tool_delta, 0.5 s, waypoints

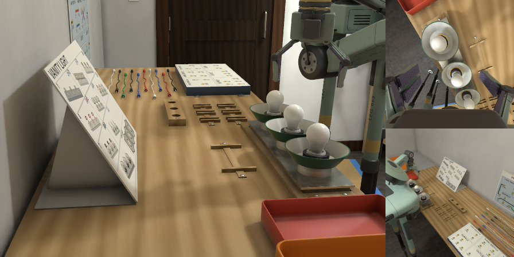R 248 198 922, 0 100 0, -95 0 31, 120. Base. Camera 1253, 0 31 95, 100 -1 0

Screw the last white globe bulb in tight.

done
